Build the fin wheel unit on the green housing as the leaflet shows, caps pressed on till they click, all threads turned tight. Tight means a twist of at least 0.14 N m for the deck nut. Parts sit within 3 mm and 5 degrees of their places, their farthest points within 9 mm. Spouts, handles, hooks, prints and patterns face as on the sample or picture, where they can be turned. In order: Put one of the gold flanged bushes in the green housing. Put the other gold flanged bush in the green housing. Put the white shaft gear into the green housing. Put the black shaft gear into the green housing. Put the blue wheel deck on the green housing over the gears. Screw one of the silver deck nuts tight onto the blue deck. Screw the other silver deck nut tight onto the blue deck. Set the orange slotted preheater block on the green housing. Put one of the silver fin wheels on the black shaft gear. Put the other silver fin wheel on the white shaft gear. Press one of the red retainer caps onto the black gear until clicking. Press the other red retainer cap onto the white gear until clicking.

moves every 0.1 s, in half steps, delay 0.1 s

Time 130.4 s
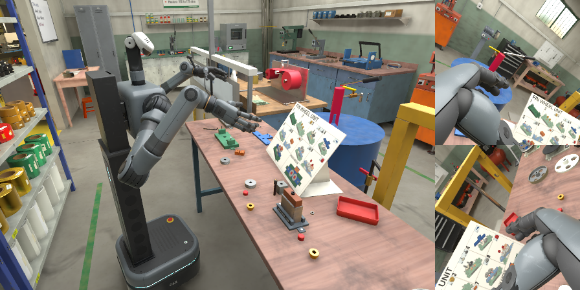C527 R525583473578529555546532418096t517487622i529606624m506607625r482607621e421623436 L493576616546528416412506454096t517513622i529394624m506393625r482393621e378618658

hold
B504500494
B513500479
R502500500 B523499460
L510504501 B531498446
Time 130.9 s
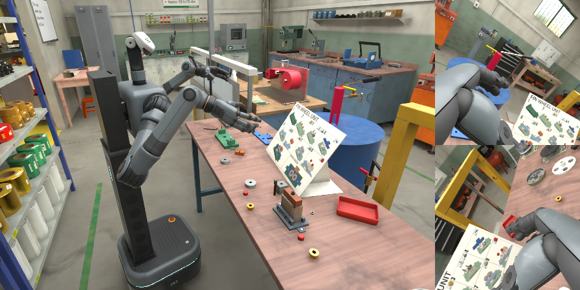C527 R524582470580529552543532416096t517487622i529606624m506607625r482607621e421623436 L498576614543528414410507457096t517513622i529394624m506393625r482393621e383618660

R508504499 B533498443
B529499453
B519499470
R492496499 B508500488
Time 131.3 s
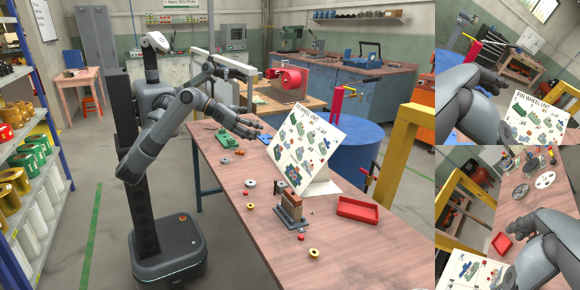C527 R526583457587530539530532410096t517487622i529606623m506607625r482607621e416623440 L522577603529528409404506472096t517513622i529394623m506393625r482393621e415618666

R492496501 L490496501
hold
hold
hold
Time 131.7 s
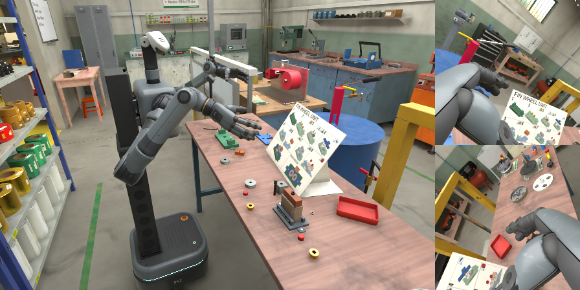C527 R525583456588529539529532410096t517487622i529606623m506607625r482607621e416623440 L522576602528528408404506473096t517513622i529394623m506393625r482393621e419618667

hold
hold
hold
hold
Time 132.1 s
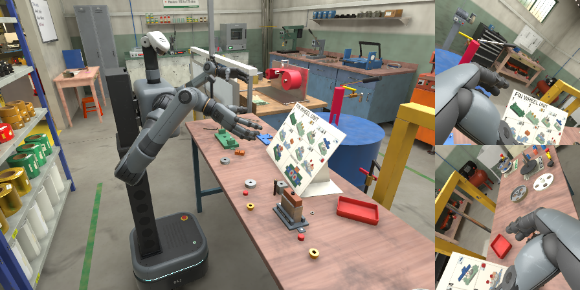C527 R525583456587529539529532410096t517487622i529606623m506607625r482607621e416623440 L522577602528528408404506472096t517513622i529394623m506393625r482393621e419618667

hold
hold
R502498504504498498500
R507494511515496493500e502500500
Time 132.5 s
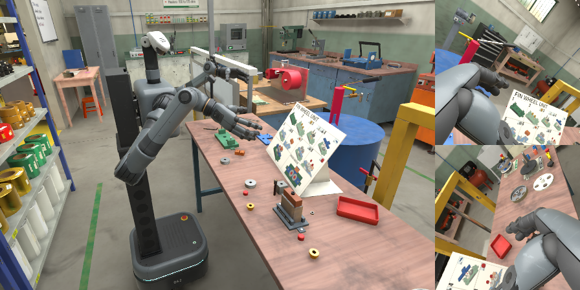C527 R525583456587529539529533410096t517487622i529606623m506607625r482607621e416623440 L523577602528528408404506472096t517513622i529394623m506393625r482393621e419618667

R515488521529492488500e500500500
R520480529545488485500e502502500
R524472534561484480500e504504502
R526462532578484477500e504506502
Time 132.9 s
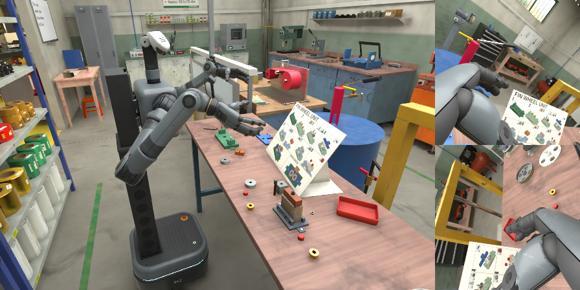C527 R529579462586509550539551424096t517487622i529606623m506607625r482607621e416624440 L523576602528528408404506472096t517513622i529394623m506393625r482393621e419618667

R524452524594484476500e506508502
R526442508610484477500e506508502
R527440484624486480500e508506501
R529444454637488483500e508510503
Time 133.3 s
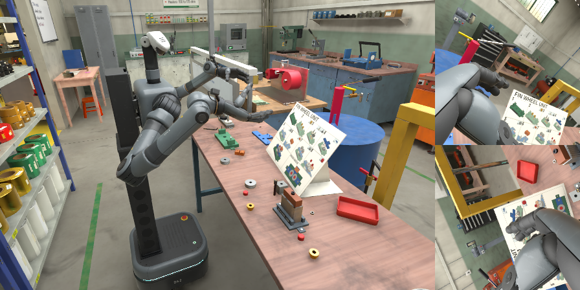C527 R534566465577456547557580481096t517487622i529606623m506607625r482607621e418625440 L522576602528528408404506472096t517513622i529394623m506393625r482393621e419618667

R529460420647492488500e506514504
R534482390653496490500e506512506
R537514366657500495500e506512506
R540550352655504496500e508512507
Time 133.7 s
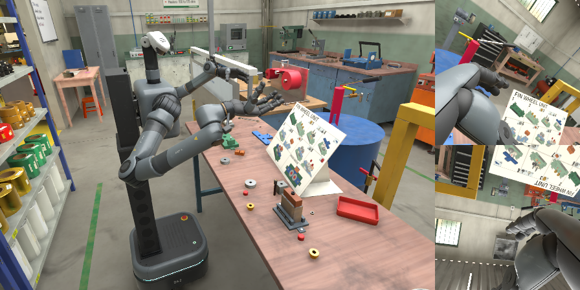C527 R541558444571432482561547564096t517487622i529606623m506607625r482607621e419626441 L522576602528528408404506472096t517513622i529394623m506393625r482393621e419618667

R538584348651508496500e506510504
R534616356644514498500e506508504
R525642369634520499500e504508504
R513652391620526498500
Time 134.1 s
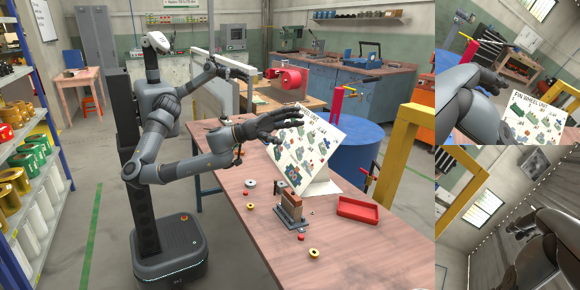C527 R549579411566487426566465566096t517487622i529606623m506607625r482607621e421628441 L523576602528528408404506472096t517513622i529394623m506393625r482393621e419618667

R502650412606528499500
R494642433590528502500e500500500
R491622453570524503500e498494496
R488596469552522502500e500498498
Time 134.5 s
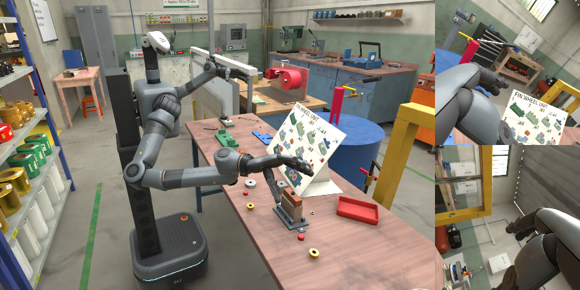C527 R549613393551544427574433512096t517487622i529606623m506607625r482607621e422630443 L523577602528528408404506472096t517513622i529394623m506393625r482393621e419618667

R489566481536516502500
R495534492520508501500
R498512498
hold
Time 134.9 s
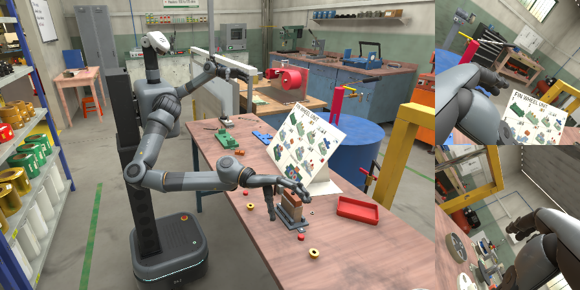C527 R547626389545561434574434489096t517487622i529606623m506607625r482607621e422630443 L523577602528528408404506472096t517513622i529394623m506393625r482393621e419618667

hold
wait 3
R500498502
hold
hold
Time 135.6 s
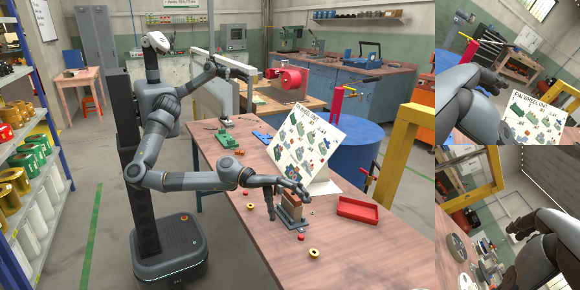C527 R547626390545561434574434489096t517487622i529606623m506607625r482607621e422631443 L522577602528528408404506472096t517513622i529394623m506393625r482393621e419618667

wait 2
Rr501487502
Rr503461495
Rr505440469
Rr504450451
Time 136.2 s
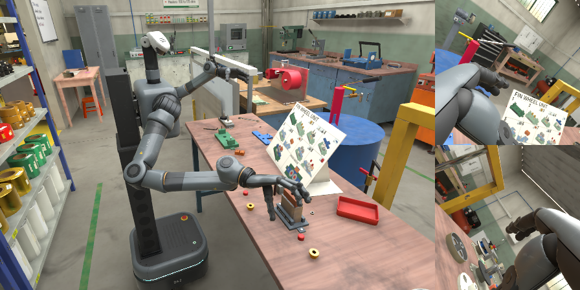C527 R547626390545561434574434489096t517487622i529606623m506607625r485578620e422631443 L522577602528528408404506472096t517513622i529394623m506393625r482393621e419618667

Rr501476455
hold
hold
R508496497507502509500t500501500i500499500m500499500r500500496
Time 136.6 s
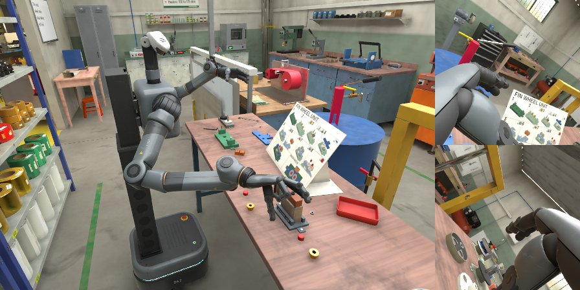C527 R547626390545561434574434489096t517487622i529606623m506607625r487540569e422631443 L522577602528528408404506472096t517513622i529394623m506393625r482393621e419618667

R516496495515506515500t500506502i499494501m500493500r500500498
R522498494521508519500t500512502i499489501m500488500
R524502494525508522500t500514501i499486501m500488500
R526502494525508520500t500511500i499488500m500488500
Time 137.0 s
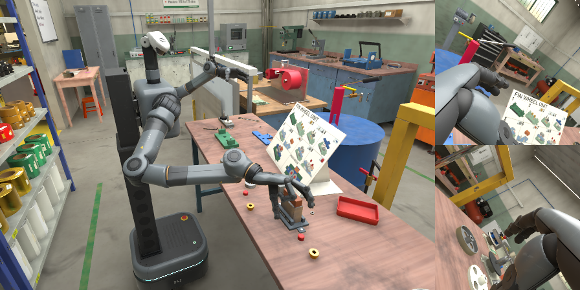C527 R551626389535573441581445479085t517496624i528597625m506598625r487540567e426621435 L522577602528528408404506472096t517513622i529394623m506393625r482393621e419618667

R527506492527510520500t500509499i499489500m500488500
R529508492527512518500t500511500i499489500m500488500e552452475
R529512492529512516500t500506500i500498500m500498500e553458482
R527518492529512514500t501519499i499493500m500493499r500500498e555468488
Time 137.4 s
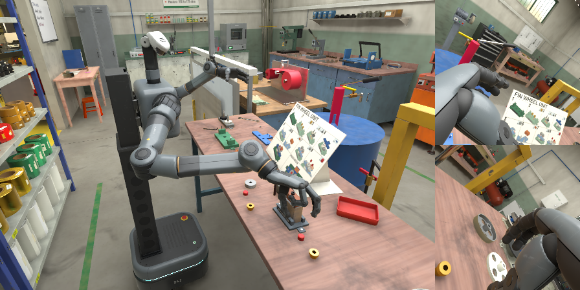C527 R556628388519587455585462463057t517509624i527582625m506583625r487540567e436609428 L522576602528528408404506472096t517513622i529394623m506393625r482393621e419618667

R525522492529514512500t500503500i500498500m500496500r500500499
R525526492529514510500t500508499i500494499m500494499
R525532492530514508500t499495500i500501500m500500501r500500501
R523540492528516508500i500501500m500501500
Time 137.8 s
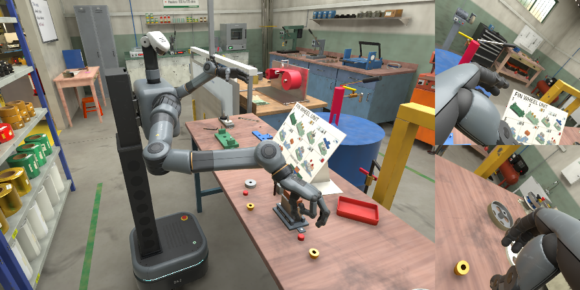C527 R562634386507597475583480448043t517518623i526578624m506578624r487540566e447604427 L522577602528528408404506472096t517513622i529394623m506393625r482393621e419618667

R519550491528516508500
R517562493526514506500
R512566495522512503500
R506556496514510501500e518510507
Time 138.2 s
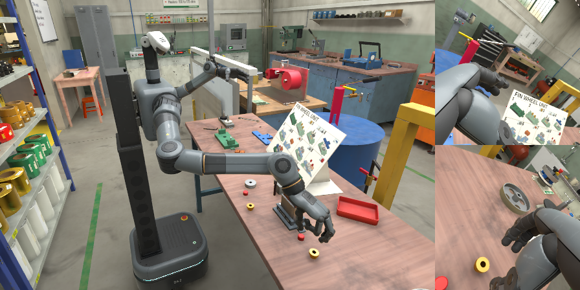C527 R565646385500600495577496437049t517514623i527579625m506580624r487540567e458604428 L523577602528528408404506472096t517513622i529394623m506393625r482393621e419618667

R502540498508506501500
R500518500
hold
hold
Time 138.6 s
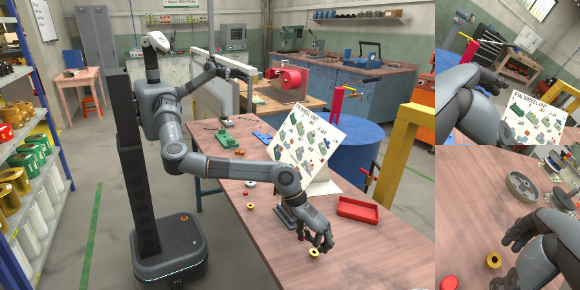C527 R566653385499600500575501434049t517514623i527579625m506580624r487540567e461606429 L523577602528528408404506472096t517513622i529394623m506393625r482393621e419618667

R508514497
R517528493500500498500
R515536493
R508540497
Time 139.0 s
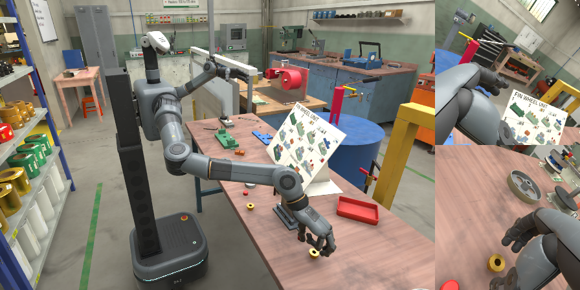C527 R568657384500600500575500434049t517514623i527579625m506580624r487540567e463607430 L522577602528528408404506472096t517513622i529394623m506393625r482393621e419618667

R504532498
R500522500
R500510500
R500504500498500500500
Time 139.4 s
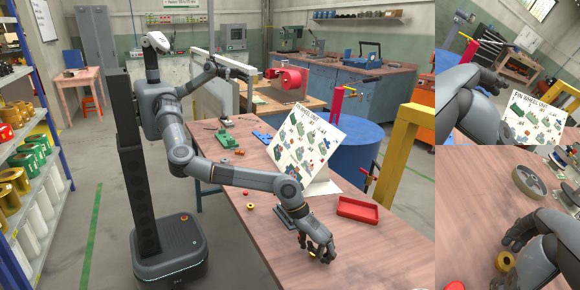C527 R569663384500600500575500434049t517514623i527579625m506580624r487540567e465610432 L522577602528528408404506472096t517513622i529394623m506393625r482393621e419618667

hold
hold
R500498500
R500496498
